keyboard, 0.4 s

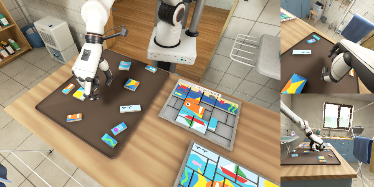R -154 484 399, 16 98 -8, -45 0 -89, 30, tips 23 31 157, 23 103 159, 9 62 105, -14 57 94, -30 56 85. Base. Camera 526, 0 78 63, 100 0 0

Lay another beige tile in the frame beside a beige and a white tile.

> a82 f9 w9 q1
